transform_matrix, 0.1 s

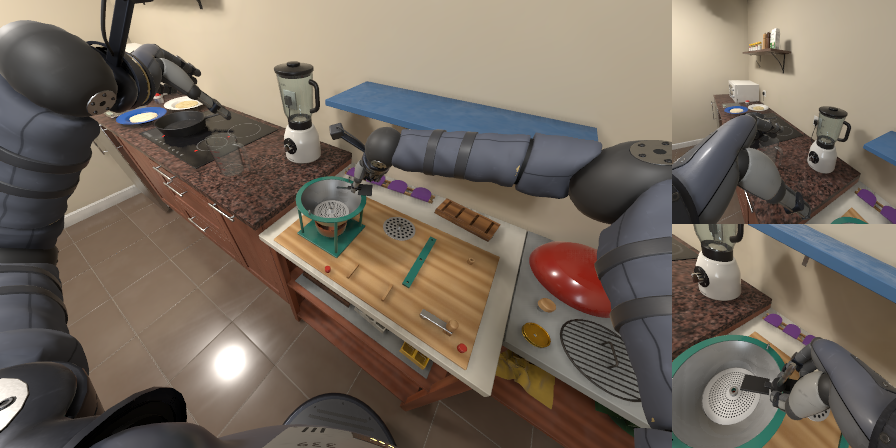R 651 43 1094, 7 31 -95, 98 -20 0, 7, tips 16 31 124, 17 61 125, 6 45 62, -10 43 56, -22 42 51. L 537 318 1350, 72 -28 -63, -59 -73 -34, 96, tips 15 12 123, 21 -106 124, 4 -106 125, -13 -107 122, -28 -104 102. Base. Camera 129 14 1483, 68 11 -73, 17 -99 0
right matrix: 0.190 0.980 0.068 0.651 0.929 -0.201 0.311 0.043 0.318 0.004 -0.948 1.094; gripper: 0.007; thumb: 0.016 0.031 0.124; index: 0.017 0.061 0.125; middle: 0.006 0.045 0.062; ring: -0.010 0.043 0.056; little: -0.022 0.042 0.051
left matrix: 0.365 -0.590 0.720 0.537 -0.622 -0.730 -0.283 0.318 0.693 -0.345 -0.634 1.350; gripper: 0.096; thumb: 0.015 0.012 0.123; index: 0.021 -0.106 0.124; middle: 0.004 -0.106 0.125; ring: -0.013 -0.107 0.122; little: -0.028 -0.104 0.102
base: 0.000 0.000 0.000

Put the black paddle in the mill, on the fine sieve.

right matrix: 0.189 0.979 0.072 0.659 0.928 -0.202 0.313 0.089 0.321 0.007 -0.947 1.069; gripper: 0.000; thumb: 0.018 0.048 0.119; index: 0.019 0.045 0.119; ring: -0.011 0.043 0.055; little: -0.021 0.042 0.051
left matrix: 0.364 -0.591 0.720 0.536 -0.622 -0.729 -0.284 0.318 0.693 -0.345 -0.633 1.350
